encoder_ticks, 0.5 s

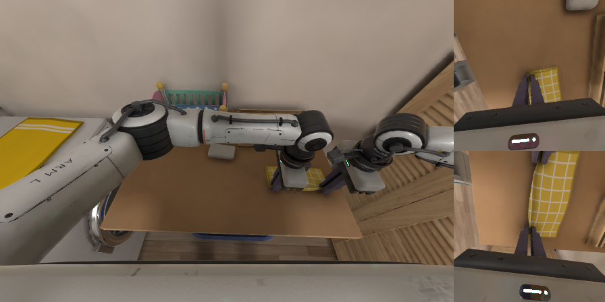R joints 90 76 -104 127 -100 78 -34, 352 -320 6, 4 -1 -100, 100 -7 4, 7. L joints 80 -15 -92 77 78 -88 -2, 361 -158 6, 5 0 -100, 100 -6 5, 8. Torso joints 392. Base. Head 0 52. Camera 144 1 466, 62 0 -79, 0 -100 0
3077,2911,862,3489,907,2932,1662,7,2956,1879,1002,2920,2931,1043,2028,8,392,0,0,2048,2048,2640

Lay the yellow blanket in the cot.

3096,2914,883,3493,933,2960,1656,7,2974,1881,1022,2919,2943,1025,2022,0,392,0,0,2048,2048,2640
